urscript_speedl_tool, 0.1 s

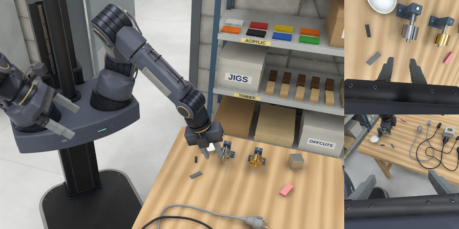R -267 597 775, 74 67 6, 11 -4 -99, 110. L 137 811 877, 36 93 5, 92 -35 -20, 33. Camera 904, 0 60 80, 100 0 0

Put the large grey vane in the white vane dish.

speedl(in_tool([0.000, 0.000, 0.000, 0.00, 0.00, 0.00]), a=5) # right
rq_move(0) # right
speedl(in_tool([-0.026, -0.063, 0.003, 0.10, 0.08, 0.68]), a=5) # left
rq_move(186) # left
